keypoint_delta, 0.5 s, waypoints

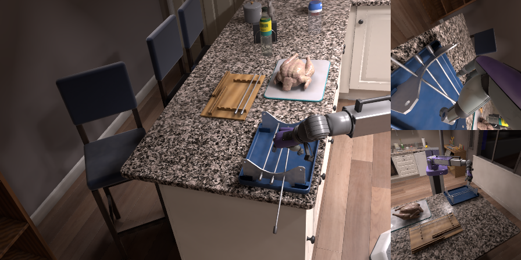R 187 936 1060, 17 88 44, -94 1 35, 48, tips 15 2 122, 16 92 122, 6 36 87, -9 31 78, -18 32 70. Base. Camera 1072, -9 59 80, 99 16 0

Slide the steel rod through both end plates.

R508540519472501508524500488t501519483i501479484m500500499r500500499l501500500 B500500500
